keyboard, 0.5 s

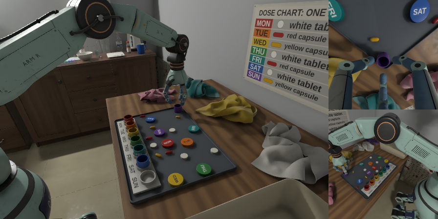R 40 375 767, -1 100 -1, -56 0 83, 48, tips 0 -32 146, 28 16 147, -28 15 146. Camera 1220, -3 48 88, 100 6 0

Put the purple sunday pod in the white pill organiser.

> d1 f6 w1
